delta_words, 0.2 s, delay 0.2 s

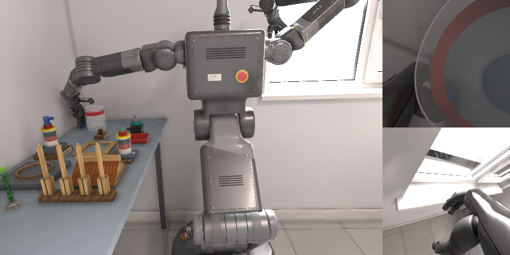R 418 8 1311, 0 100 0, 72 0 70, 60, tips 14 9 124, 24 84 125, 7 84 125, -10 40 66, -21 39 59. L -644 398 1341, -20 98 0, 0 0 -100, 15, tips 15 -29 124, 24 -58 126, 6 -60 125, -10 -39 60, -21 -40 54. Base. Camera 419, -1 31 95, 100 3 0

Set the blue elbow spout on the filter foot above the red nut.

R right 0 open 1t500500500i500500500m500500500r500500500l500500500 L up 18 close 14t502483495i498510497m500507497r500499497l500499498
